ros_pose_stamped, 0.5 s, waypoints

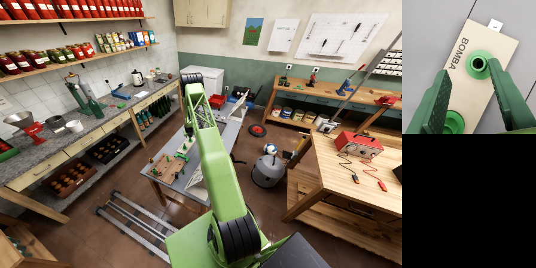R 955 -235 99, 47 -13 -87, -27 -96 -1, 44. Base. Camera 12 153 1041, 65 -36 -67, -49 -87 0
pose: {position: {x: 0.9550, y: -0.2353, z: 0.0986}, orientation: {x: 0.959, y: -0.130, z: 0.250, w: 0.031}}
gripper: {position: 0.0444}
base: {forward: 0.0000, left: 0.0000, turn_left: 0.000}

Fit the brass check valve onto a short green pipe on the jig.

pose: {position: {x: 0.9255, y: -0.0329, z: 0.1199}, orientation: {x: 0.964, y: -0.117, z: 0.238, w: 0.023}}
gripper: {position: 0.0664}
base: {forward: 0.0001, left: -0.0002, turn_left: 0.000}
